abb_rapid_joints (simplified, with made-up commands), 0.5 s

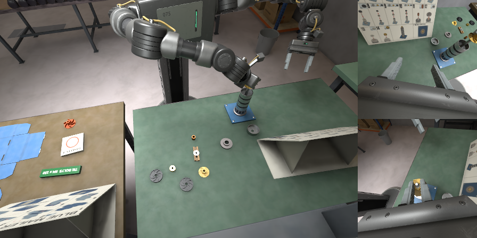R joints 106 -6 -112 78 -21 34 -95, 475 212 228, -28 65 -71, 92 39 0, 16. L joints 120 96 -113 120 -54 8 -96, 459 464 216, 58 -41 -71, -57 -82 0, 76. Torso joints 674. Base. Camera 961 -241 790, -57 13 -81, 29 95 -5
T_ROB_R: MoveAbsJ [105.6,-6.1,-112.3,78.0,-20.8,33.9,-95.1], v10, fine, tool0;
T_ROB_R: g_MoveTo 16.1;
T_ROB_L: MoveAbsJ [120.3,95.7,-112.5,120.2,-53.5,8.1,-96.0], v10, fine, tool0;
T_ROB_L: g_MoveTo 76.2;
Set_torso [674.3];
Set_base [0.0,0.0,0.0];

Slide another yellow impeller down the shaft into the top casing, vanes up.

T_ROB_R: MoveAbsJ [100.1,-7.2,-115.5,76.5,-19.2,31.0,-98.7], v150, fine, tool0;
T_ROB_R: g_MoveTo 0.4;
